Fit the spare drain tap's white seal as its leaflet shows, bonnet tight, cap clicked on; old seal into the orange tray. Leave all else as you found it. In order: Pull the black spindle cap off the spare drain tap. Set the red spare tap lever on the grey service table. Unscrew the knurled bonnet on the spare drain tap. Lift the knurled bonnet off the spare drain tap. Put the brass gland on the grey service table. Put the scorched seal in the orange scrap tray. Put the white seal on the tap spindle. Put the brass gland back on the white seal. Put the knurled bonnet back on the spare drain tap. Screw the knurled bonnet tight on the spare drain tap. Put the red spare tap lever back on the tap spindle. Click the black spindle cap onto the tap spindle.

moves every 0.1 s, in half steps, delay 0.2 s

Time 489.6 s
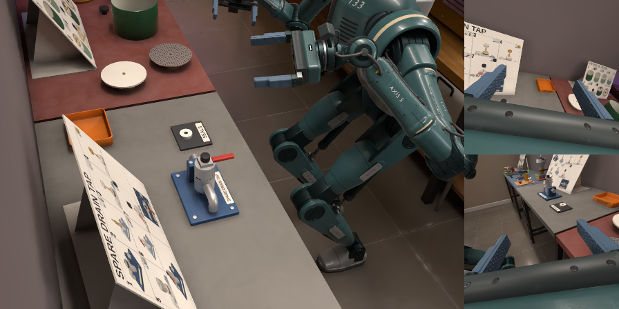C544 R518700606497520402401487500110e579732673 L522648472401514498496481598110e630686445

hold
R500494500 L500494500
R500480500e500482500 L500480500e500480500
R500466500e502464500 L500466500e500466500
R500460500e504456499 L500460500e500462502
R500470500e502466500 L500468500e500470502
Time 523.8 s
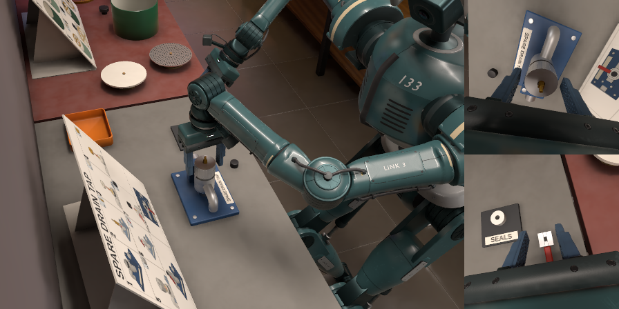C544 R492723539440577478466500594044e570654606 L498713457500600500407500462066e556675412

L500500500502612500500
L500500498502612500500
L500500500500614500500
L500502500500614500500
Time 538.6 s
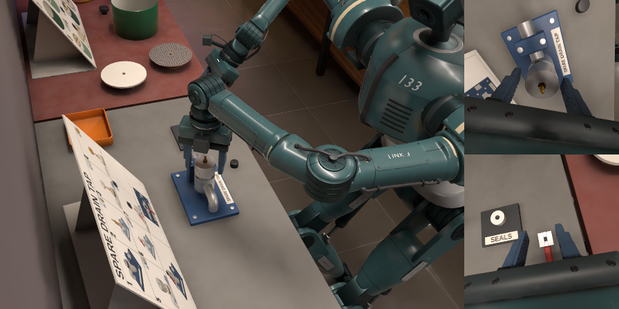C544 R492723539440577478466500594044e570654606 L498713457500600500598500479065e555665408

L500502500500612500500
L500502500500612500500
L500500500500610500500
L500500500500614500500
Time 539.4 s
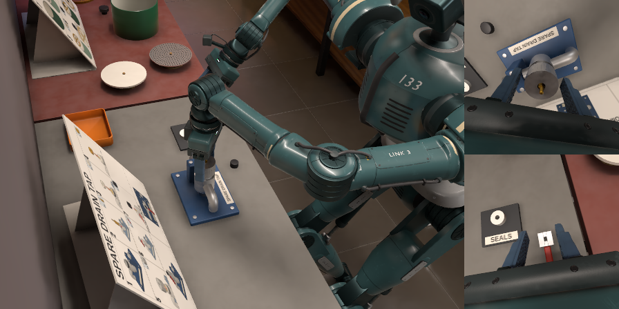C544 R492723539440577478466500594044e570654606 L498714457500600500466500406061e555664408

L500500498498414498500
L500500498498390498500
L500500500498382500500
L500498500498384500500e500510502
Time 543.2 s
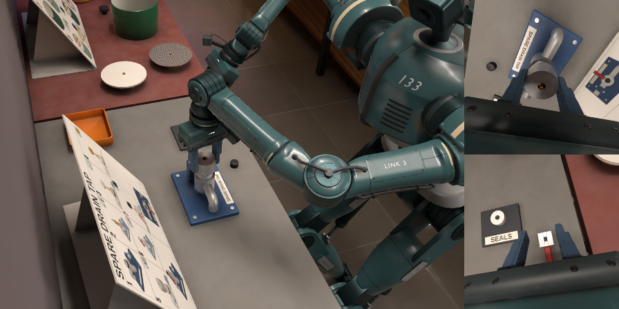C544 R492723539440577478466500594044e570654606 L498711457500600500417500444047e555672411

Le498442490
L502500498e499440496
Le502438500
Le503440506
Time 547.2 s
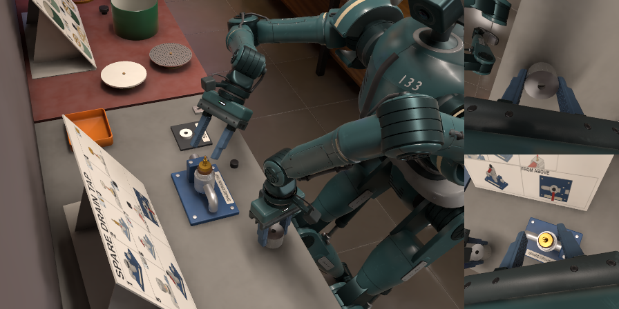C544 R498701457459577451422500563050e522680556 L537731423500600500417500444047e573620389

R500550500
R500546500500500500460
R500530500500500500460
R500514502500500500460e501498504
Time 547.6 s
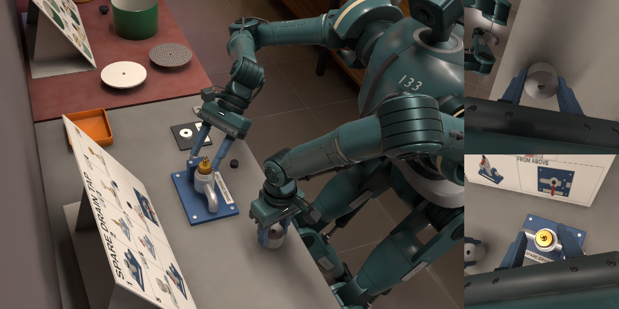C544 R498709457460577451422500563050e524684557 L537731423500600500417500444047e573620389

R500502500500500500460
hold
hold
hold
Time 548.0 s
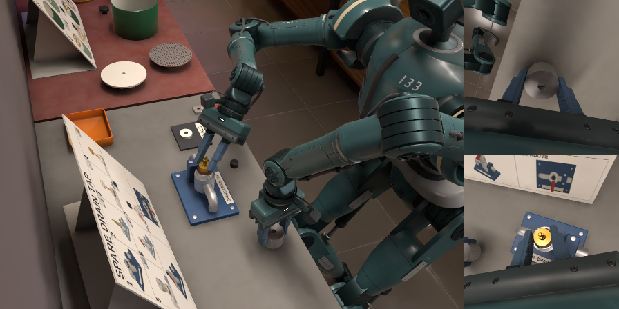C544 R499712457460577451422500563028e524685558 L537731423500600500417500444047e573620389

hold
R500496500
R500486500
R500470500
R500454500
R507444503
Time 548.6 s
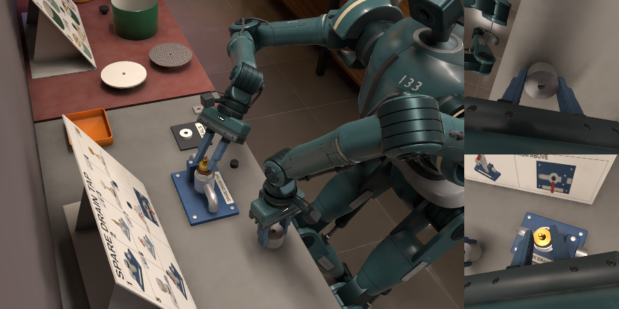C544 R498711457460577451422500563027e524684557 L537731423500600500417500444047e573620389

R532450511500496500500
R563466522500492500500
R580502529500488500500
R586536530502484498500
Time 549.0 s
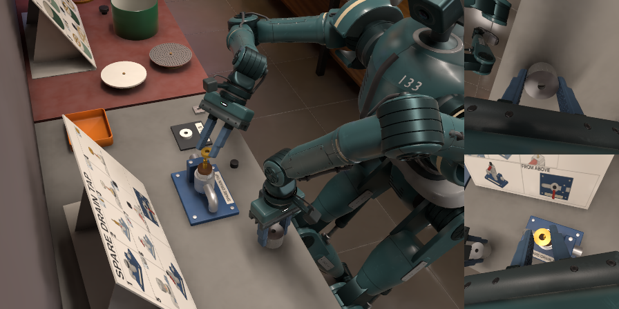C544 R501700457460577450422500562027e523680557 L537731423500600500417500444047e573620389

R573570526502482498500
R554588517500482500500
R534600510500484500500e535536537
R522602508500486500500e532530533
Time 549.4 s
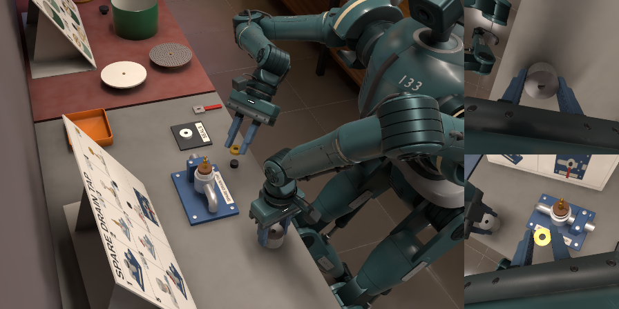C544 R517706463466577447416500554027e527683565 L537731423500600500417500444047e573620389

R513588506500488500500
R511574504500490500500
R506554501
R502540502
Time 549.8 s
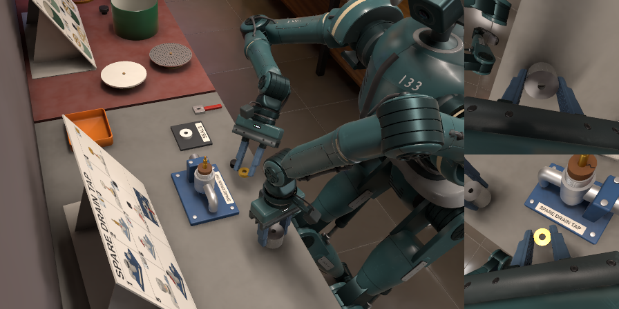C544 R523726465471577443411500545027e534690571 L537731423500600500417500444047e573620389

R500524500
R500510500
hold
hold
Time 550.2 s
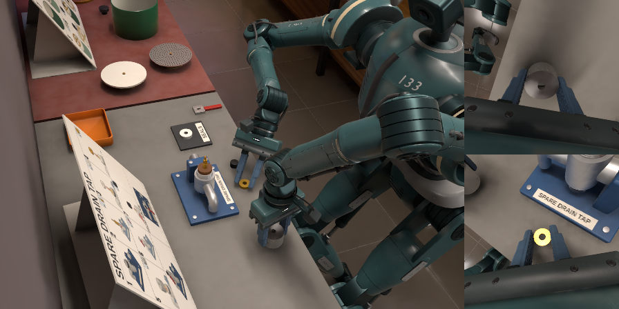C544 R524735465473577443410500543027e536693572 L537731423500600500417500444047e573620389

R500502500500500500515
hold
hold
hold
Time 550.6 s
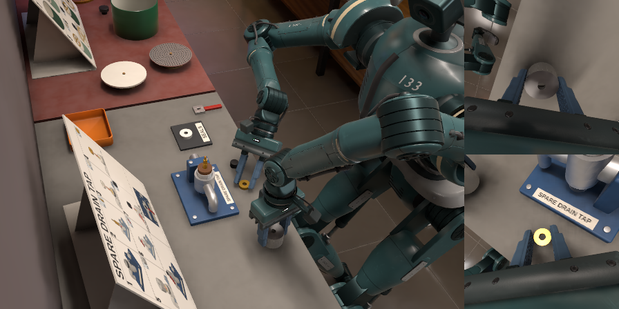C544 R524735465473577442410500543028e536694572 L537731423500600500417500444047e573620389

hold
hold
R500490500
R500470500
R496442499500504500503
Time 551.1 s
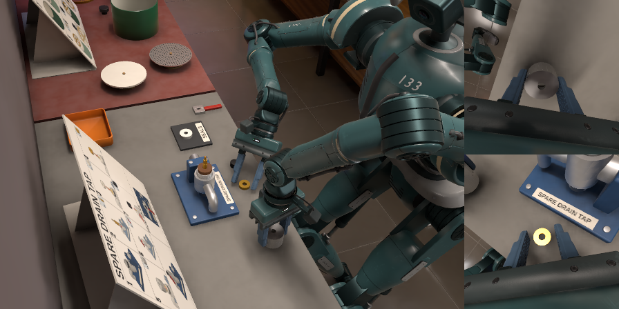C544 R524736465473577442410500543042e536694572 L537731423500600500417500444047e573620389

R491416497496508501500
R485398494494512503504e473464486
R479390493495514505500e468458481
R463394488495516505505
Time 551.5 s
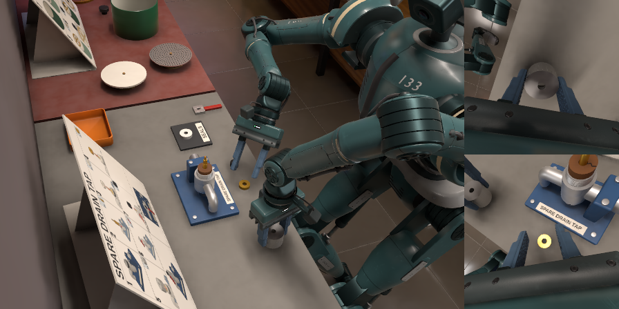C544 R522722465470576442411500546049e534690571 L537731423500600500417500444047e573620389

R444408481492518503500
R427430474492518503503
R413458468493516505500
R420488471495512505500
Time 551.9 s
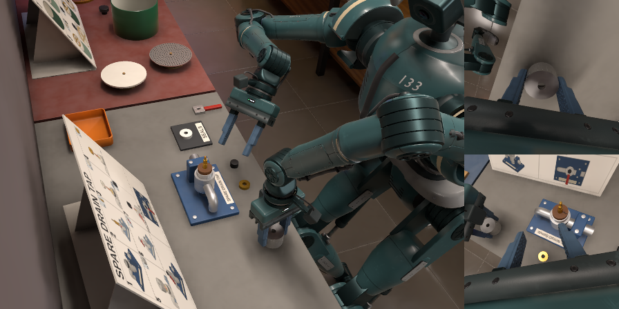C544 R513701462461572443418500557057e528682566 L537731423500600500417500444047e573620389

R444512481496508503500
R472518493
R491512497
hold
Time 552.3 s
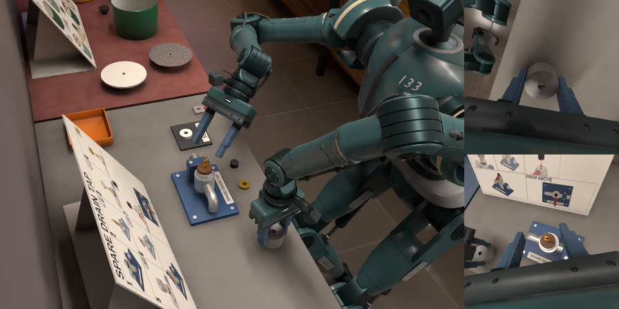C544 R499700457455570444422500563057e524682560 L537731423500600500417500444047e573620389

R500502500
hold
R500508500
R500522500
R500536500
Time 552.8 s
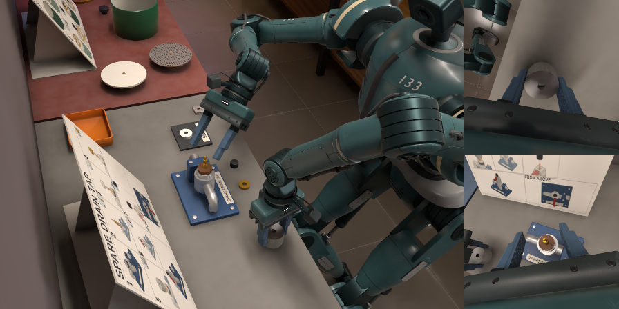C544 R499700457455570444422500563057e525683560 L537731423500600500417500444047e573620389

R498546500
R500548500e510516509
R500542500
R500526500500500500460
